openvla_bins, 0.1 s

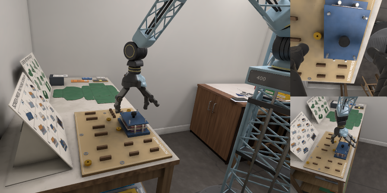R -64 54 883, -8 94 33, 89 -8 44, 127, tips 0 -77 176, 30 124 157, 0 73 178, -30 125 156. Camera 472, 9 -94 -32

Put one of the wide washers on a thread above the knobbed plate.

124 129 123 128 124 126 188 128 130 128 128 128 128 128 125 128 128 128 128
